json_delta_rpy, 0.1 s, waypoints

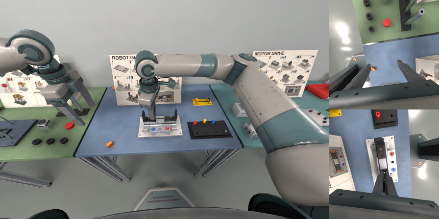R 480 34 97, 0 0 -100, -96 28 0, 8. L 464 316 157, 0 0 -100, 100 0 0, 99. Base. Camera 135 -3 519, 67 -4 -74, -6 -100 0

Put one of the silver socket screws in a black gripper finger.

{"right": {"position": {"x": 0.0, "y": 0.0, "z": -3.9}, "rotation": {"roll": -0.1, "pitch": -0.1, "yaw": -0.7}, "grip": 0.00}, "left": {"position": {"x": -0.1, "y": -0.5, "z": 0.2}, "rotation": {"roll": 0.0, "pitch": -0.2, "yaw": 0.4}}, "base": {"forward": -0.1, "left": 0.2, "turn_left": 0.0}}
